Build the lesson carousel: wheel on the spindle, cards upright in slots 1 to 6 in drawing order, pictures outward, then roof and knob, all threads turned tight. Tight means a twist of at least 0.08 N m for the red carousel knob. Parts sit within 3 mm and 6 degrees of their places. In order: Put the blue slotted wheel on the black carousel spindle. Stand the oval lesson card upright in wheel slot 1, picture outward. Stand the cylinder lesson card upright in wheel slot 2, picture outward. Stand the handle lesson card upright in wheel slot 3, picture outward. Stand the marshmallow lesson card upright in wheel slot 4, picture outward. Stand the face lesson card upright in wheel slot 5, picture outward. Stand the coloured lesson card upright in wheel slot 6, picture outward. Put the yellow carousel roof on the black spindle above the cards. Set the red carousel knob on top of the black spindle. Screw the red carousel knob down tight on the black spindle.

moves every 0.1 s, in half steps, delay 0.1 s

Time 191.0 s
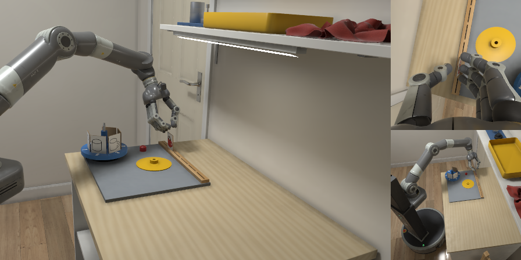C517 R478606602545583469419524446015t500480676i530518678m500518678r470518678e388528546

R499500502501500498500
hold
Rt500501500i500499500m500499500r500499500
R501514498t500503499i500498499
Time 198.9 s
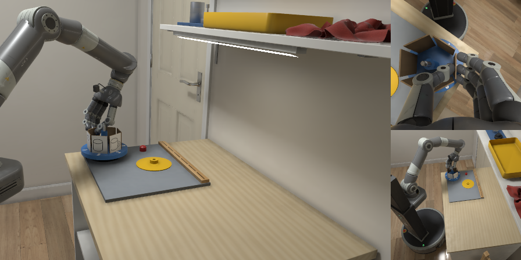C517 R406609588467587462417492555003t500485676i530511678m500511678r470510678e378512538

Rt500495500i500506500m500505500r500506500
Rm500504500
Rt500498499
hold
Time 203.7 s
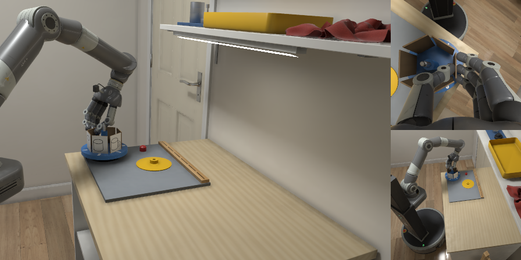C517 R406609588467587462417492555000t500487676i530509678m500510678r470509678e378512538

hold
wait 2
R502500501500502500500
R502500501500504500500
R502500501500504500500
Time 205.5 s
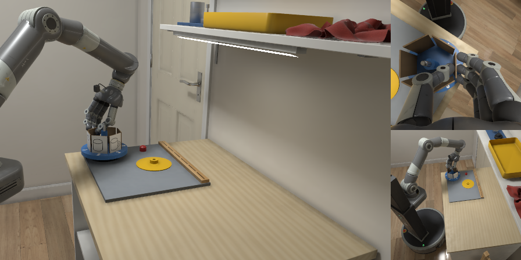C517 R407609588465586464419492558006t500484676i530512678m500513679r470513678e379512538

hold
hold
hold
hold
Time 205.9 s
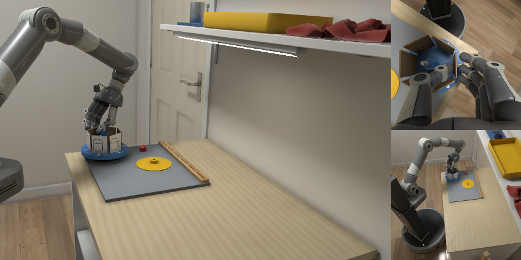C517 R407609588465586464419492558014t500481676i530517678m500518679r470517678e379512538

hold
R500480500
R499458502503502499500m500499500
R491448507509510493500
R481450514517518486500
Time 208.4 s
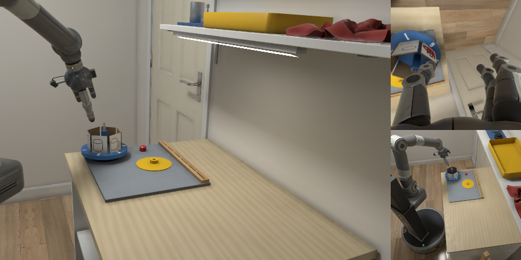C517 R396590597513591539463468587142t500417680i530609669m500583680r470609669e356483488

Rt500484494i500516489r500516489
Rt500491497i500512490r500513490
Rt500498498i500508493m500498499
R511500494500510504500t500510500m500489500r500505496
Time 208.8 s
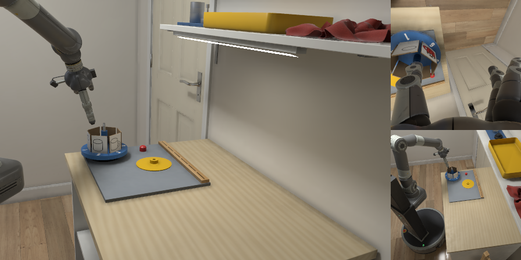C517 R396590597513591539464468588152t500409676i530621660m500588678r470624657e356483488

R527500488501526509500t500512500m500489500
R543498481503542514500t500511499m500489499
R553500477504552517500t500508499m500489499
R559500473503556519500t500507500m500489500
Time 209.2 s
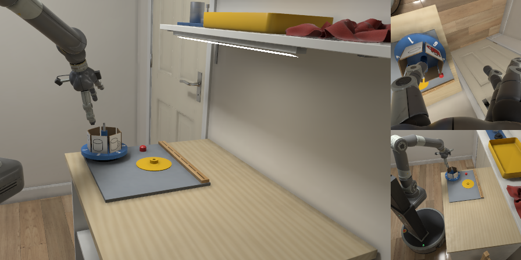C517 R407590592516592536500464593126t500423676i530622660m500572678r470624657e356483488

R557500472503556519500t500506500m500488500
R559500473504556517500t500507499m500487500
R558500475505556515500t500507499m500488500
R558500475505556515500t500508499m500488500
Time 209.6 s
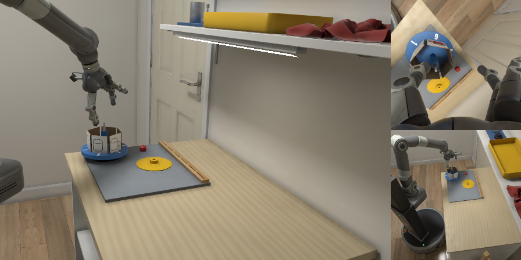C517 R420590586518593531544464582104t500430676i530622660m500558678r470624658e358483489

R557500472505558515500t500508500m500488500
R557500472505558513500t500509500m500488496
R558500475506556511500t500510500m500488491
R558500475506556511500t500510500m500487484
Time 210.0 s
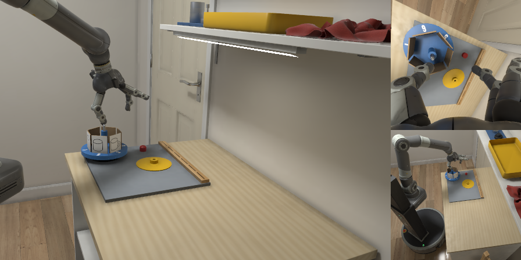C517 R431590581520594528576467556082t500439676i530622660m500544674r470624658e359484493

R559500473506558511500t500510500m500488486
R557504474508558512500t500510500m500496492
R553510477509558510500t500512494m500497497
R551520476507558509500t500512489e501512539
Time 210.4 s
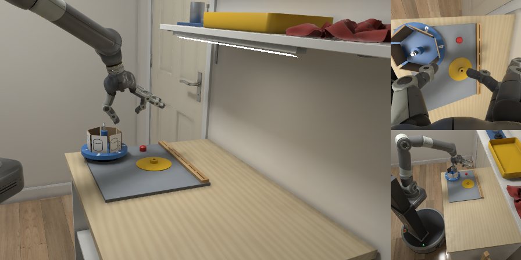C517 R444591575523595523595473514060t500450675i530622659m500534661r470624658e361486498

R548528479509556510500t500512485
R545534480509556508500t500511488
R546538478510558507500t500504499i500501499m500496499r500499501
R543542481510558507500t500498502i500503497m500499500r500501499
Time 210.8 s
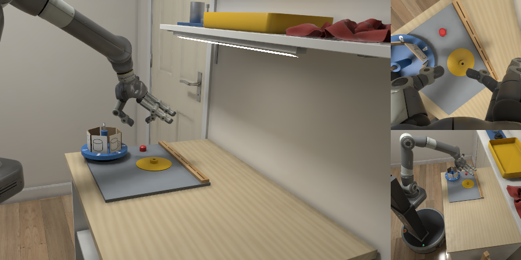C517 R455598570525595519593481469044t500465661i530622660m500532660r470624658e362489508

R543544481508558506500t500499497
R545546480509558504500t500502495r500501499
R542550483511554505500t500503496
R530552485510540502500t500500501i500502498m500497499r500500499
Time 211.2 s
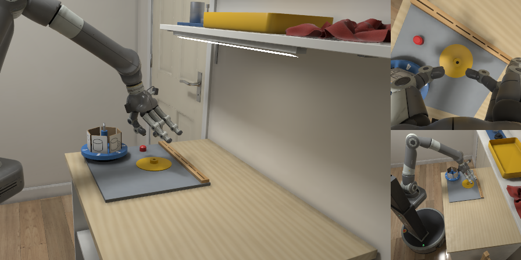C517 R465610565528595514568490427043t500465658i530621660m500531660r470623658e366496520

R519552491506526501500t500498501i500503497m500501500r500501499
R509546495503514499500t500499500m500499499
R503540497t500501499i500501499m500497499r500500499
R500524500t500502499i500498502r500497502
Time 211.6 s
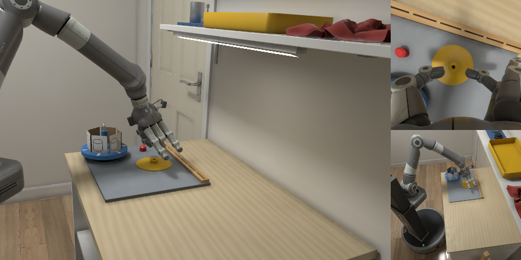C517 R467619564529595513561492421043t500464658i530620661m500530659r470621660e369500526

Ri500496503r500495504
R498500499500500500500t500502500i500505495m500503501r500508493
Rm500504501
R500500500t500501500i500507494
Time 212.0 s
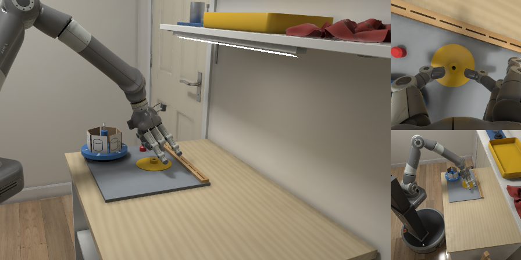C517 R467621564529595513561492421041t500466658i530622659m500530660r470622660e369501527

R500518500r500505496
R500540500t500504499m500498500
R500550500t500506499m500495500
R500546500t500506500
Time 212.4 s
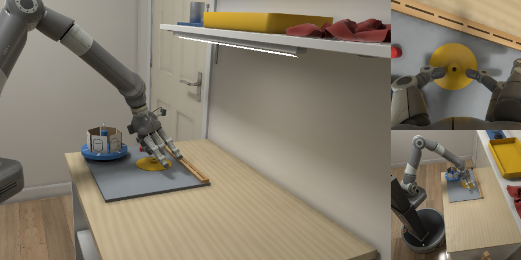C517 R467629564529595512561492421035t500470658i530624657m500528660r470625657e372503529

R500528500m500495500
Rt500503500m500495500
R501502498t500497500m500495500
Rm500499500
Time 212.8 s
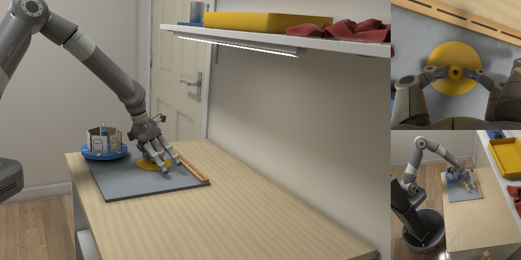C517 R467631564529595513561492421029t500472657i530624657m500524660r470625657e374504530

Rt500500499i500499501m500497499r500498501
Rt500504499i500493505m500494497r500494505
Rt500507498i500493506m500490495r500493506
Rt500506499i500492506r500492506
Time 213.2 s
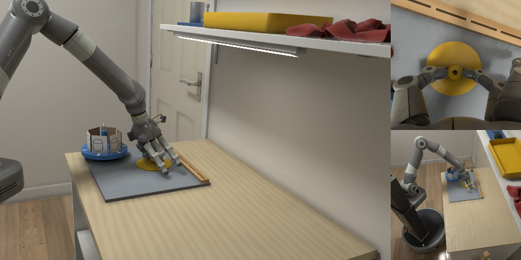C517 R467632564529595513561492421026t500473656i530619662m500522659r470619662e374504530

Ri500492506m500491497r500492506
R498486499t500503500i500492506m500494498r500492506
R497468501t500504500i500492505m500493498r500492505
R490444502t500502500i500492505m500496499r500492505
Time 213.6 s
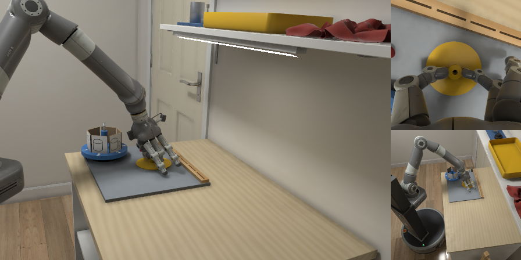C517 R467628564529595513561492421026t500473657i530610668m500522659r470611668e372503529

R481422505t500503499i500492505m500495498r500492505
R471406507t500504498i500492505m500494497r500492505
R463398510t500505498i500492504m500493496r500492505
R445410516i500494503m500491496r500494503
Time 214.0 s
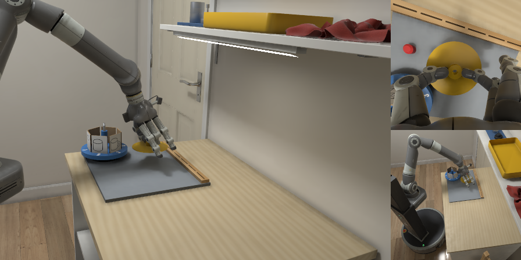C517 R459606566530595513561492421026t500473657i530599674m500522659r470600674e361495521

R423430522t500506498i500495502m500490496e448468443
R407448524t500507497i500496502m500490495e467464425
R400460525r500498501e483464417
R403472524t500508497m500489495r500497501e486474431
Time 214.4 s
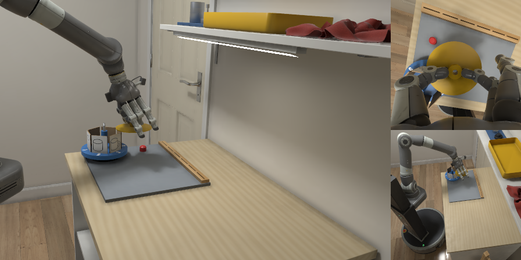C517 R441596571530595513561492421026t500473657i530595676m500522659r470597675e353487504

R409484520
R414492518
R418498515
R434504511
